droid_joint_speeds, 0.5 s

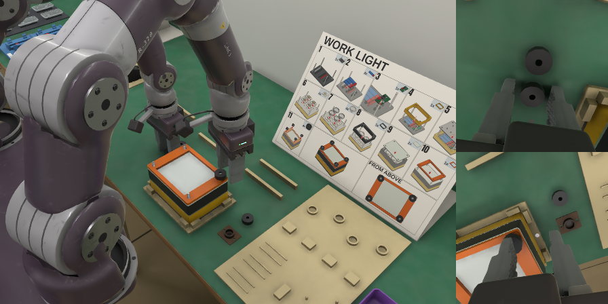R joints -17 19 32 100 0 28 29, 406 -82 925, 1 0 -100, -22 -98 0, 38. L joints -6 32 40 94 1 14 6, 406 154 818, 0 -1 -100, 1 -100 1, 38. Torso joints 723. Base. Camera -6 -555 1543, 48 56 -67, 76 -65 0

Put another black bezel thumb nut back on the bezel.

[0.25, 0.18, 0.13, -0.05, 0.05, -0.28, -0.73, 0.59, 0.00, 0.01, 0.00, 0.00, -0.03, -0.01, 0.02, 0.83, 0.000, 0.000, 0.000, 0.000]
